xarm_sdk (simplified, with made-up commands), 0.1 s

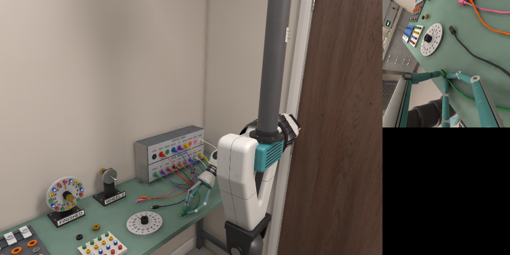R 363 -144 13, 8 74 -67, -7 -66 -74, 12, tips 0 -22 199, 7 3 200, -7 2 200. Base. Camera -272 614 716, 61 -74 -29, -77 -64 2
arm.set_servo_cartesian([363.4, -143.7, 12.6, -132.0, -0.1, -6.4])
arm.set_gripper_position(60)
arm.move_thumb(0.0, -22.4, 199.5)
arm.move_index(7.4, 2.5, 199.6)
arm.move_middle(-7.1, 2.3, 200.0)
base.move(0.0, 0.0, 0.0)

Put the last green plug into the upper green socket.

arm.set_servo_cartesian([363.8, -143.7, 12.4, -131.9, -0.1, -6.4])
arm.set_gripper_position(61)
arm.move_thumb(0.0, -22.3, 198.9)
arm.move_index(-7.3, -1.0, 194.0)
arm.move_middle(8.0, -0.3, 194.3)
